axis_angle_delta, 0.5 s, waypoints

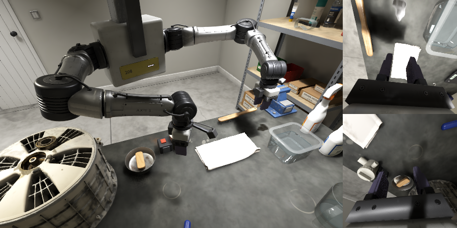R 531 -49 991, 1 0 -100, 70 -72 0, 58. L 528 405 980, 1 0 -100, 97 -25 1, 34. Base. Camera 870 -283 1468, -68 39 -63, 53 85 -5

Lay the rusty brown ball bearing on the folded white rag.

right position: -3.7 -9.7 5.0; rotation: -0.01 0.01 -1.00 21.1; gripper: 7.2
left position: -4.3 5.7 2.9; rotation: 0.36 0.90 0.25 0.3
base: 0.0 0.0 0.0
